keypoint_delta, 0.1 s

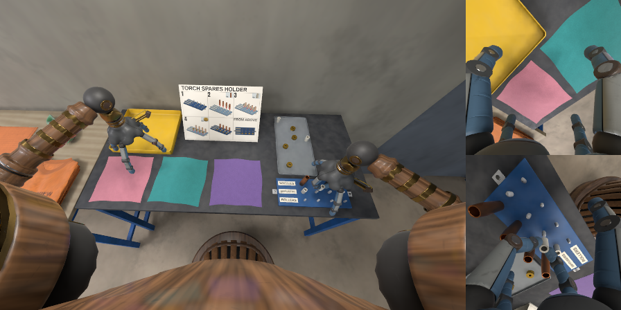R 403 758 290, 0 100 0, -100 0 -9, 13, tips 0 -16 178, 116 0 177, 0 17 178, -116 0 177. L -424 680 441, 0 100 0, 100 0 -3, 195, tips 0 110 179, 110 0 179, 0 -110 179, -110 0 179. Base. Camera 847, 0 86 51, 100 0 0

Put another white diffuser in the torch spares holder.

R500518499488499499512499501t500511494i500500500m500483490r500500500 L500500500500500499500500499 B500500500
